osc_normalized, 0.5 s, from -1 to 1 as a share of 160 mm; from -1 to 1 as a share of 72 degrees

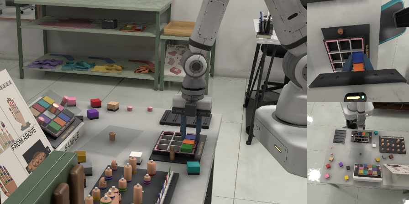R 387 -28 23, 0 0 -100, -94 35 0, 30. Camera 744 1344 606, -16 -93 -32, -99 16 3

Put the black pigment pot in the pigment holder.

[0.002, -0.002, 0.057, 0.000, 0.000, 0.000, 0.18]
